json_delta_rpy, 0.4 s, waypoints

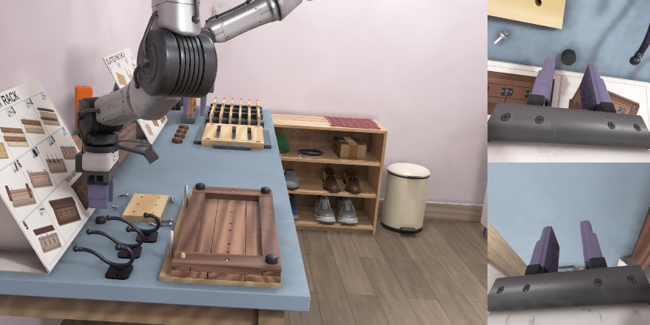R 20 -290 179, 0 0 -100, 100 0 0, 31. L 175 87 52, 0 0 -100, 0 100 0, 36. Base. Camera -96 1296 462, -1 -97 -25, -100 0 6

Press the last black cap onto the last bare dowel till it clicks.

{"right": {"position": {"x": 0.0, "y": -0.1, "z": -0.2}}, "left": {"position": {"x": -0.3, "y": 0.0, "z": -36.2}}, "base": {"forward": 0.0, "left": -0.2, "turn_left": 0.0}}
